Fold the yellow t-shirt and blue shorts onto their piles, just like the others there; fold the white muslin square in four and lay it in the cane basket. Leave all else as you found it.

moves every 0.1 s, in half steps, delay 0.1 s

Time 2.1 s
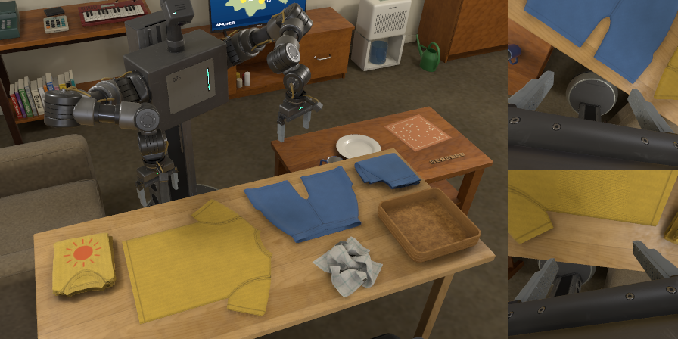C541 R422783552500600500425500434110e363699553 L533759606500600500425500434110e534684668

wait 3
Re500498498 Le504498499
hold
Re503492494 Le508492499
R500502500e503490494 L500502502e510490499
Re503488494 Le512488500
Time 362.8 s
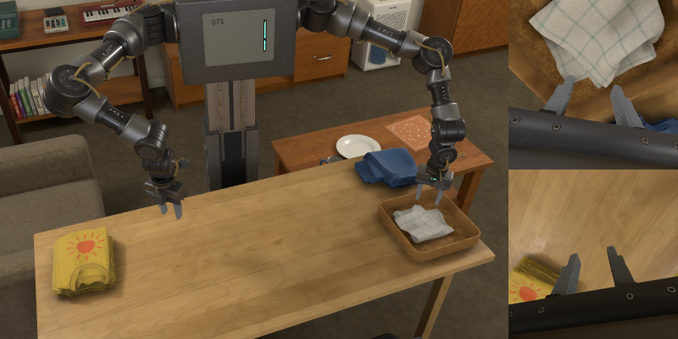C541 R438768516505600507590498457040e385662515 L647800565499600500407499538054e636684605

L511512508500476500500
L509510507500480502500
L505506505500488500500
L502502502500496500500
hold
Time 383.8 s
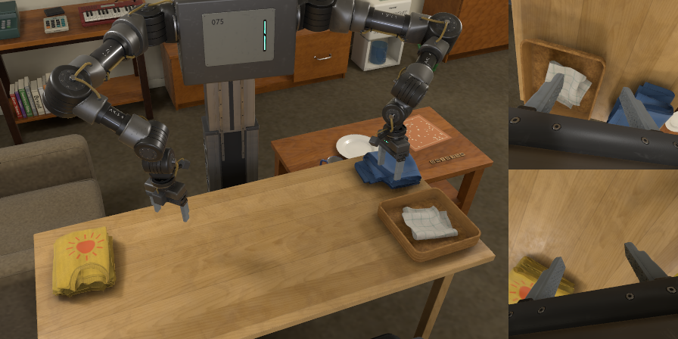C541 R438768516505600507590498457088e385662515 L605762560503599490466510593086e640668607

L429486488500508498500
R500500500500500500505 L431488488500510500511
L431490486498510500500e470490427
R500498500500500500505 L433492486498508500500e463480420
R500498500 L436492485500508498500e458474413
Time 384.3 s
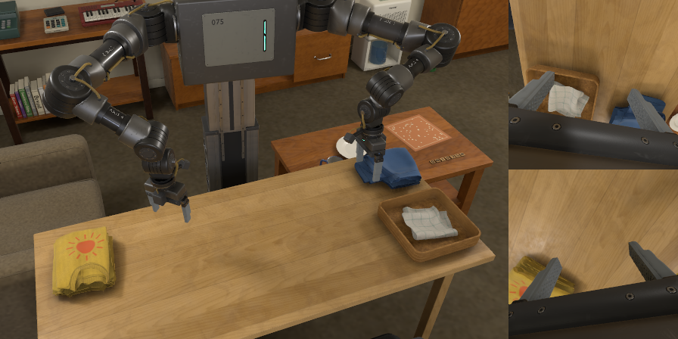C541 R438768515505600507590498457099e385662515 L587759556504599488475512596108e634669591

R500500500500500498506 L439494485500508498500e459484423
L443494486500506498500e459490432
R500500500500500500500 L445496486498506500500e455488437
L449498487498506500500e452482439
L457498488500506500500e457484449
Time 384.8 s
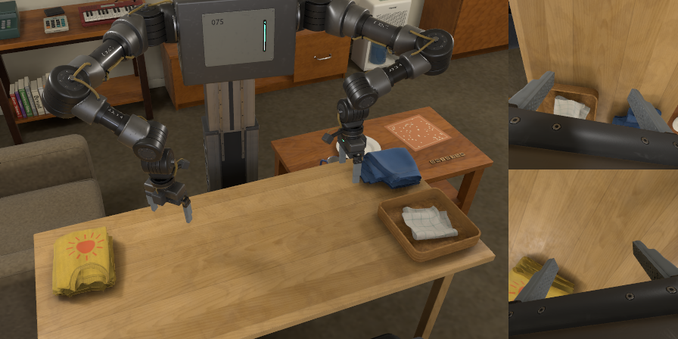C541 R438768515506600507590498457110e385662515 L572758552505599487481513597108e623664571

L473498492
hold
L500500500
hold
R500500502
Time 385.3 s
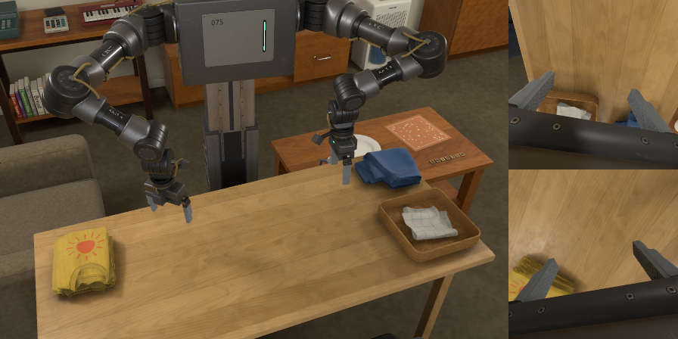C541 R438768515506600507590498457110e385662515 L566757551504599487483513598108e618662564

hold
hold
hold
R498500502 L498500500
hold
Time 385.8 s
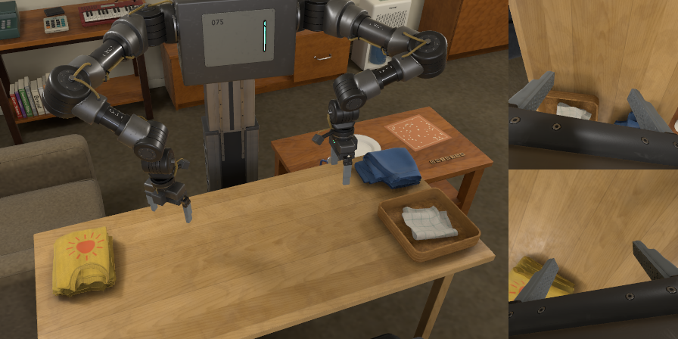C541 R438768515506600507590498457110e385662515 L566758551504599487483513598108e618663565

hold
hold
hold
hold
hold
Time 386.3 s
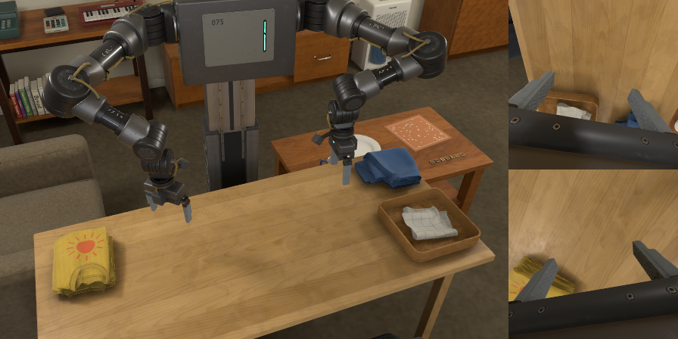C541 R438768516506600507590498457110e385662515 L566758551504599487483513598108e617663564

hold
hold
hold
hold
hold
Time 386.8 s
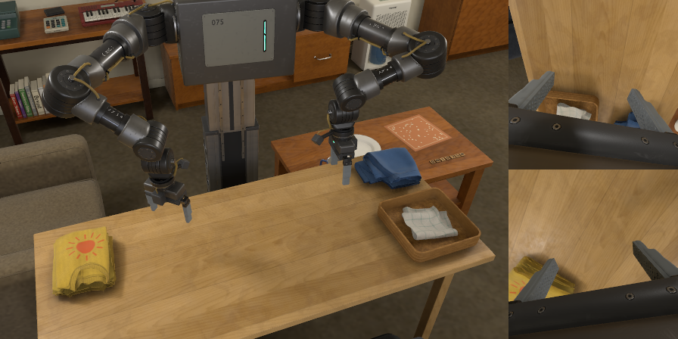C541 R438768516506600507590498457110e385662515 L566758551504599487483513598108e617663564

done
